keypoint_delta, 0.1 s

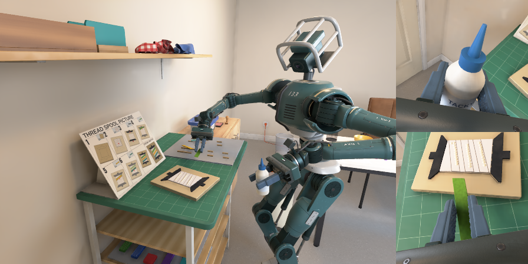R 3 451 1102, -20 65 -73, -97 0 26, 18. L 185 378 662, -89 39 -23, -25 0 97, 38. Base. Camera 550, 0 31 95, 100 0 0

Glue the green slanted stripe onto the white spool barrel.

R473508457477499505512499497 L500500500503500490498500509 B500500500
